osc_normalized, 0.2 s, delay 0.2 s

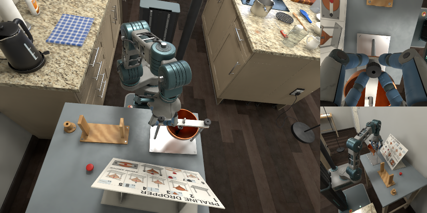R 472 19 247, 0 0 -100, -76 65 0, 32, tips 0 -26 158, 26 0 157, 0 26 157, -26 0 157. Base. Camera 778 -68 846, -51 12 -85, 0 99 14

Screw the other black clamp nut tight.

[0.000, 0.000, 0.000, 0.000, 0.003, 0.507, 0.74, 0.000, 0.017, 0.000, -0.009, 0.000, 0.000, 0.000, -0.009, 0.000, 0.000, 0.000, 0.000, 0.000, 0.000, 0.000]
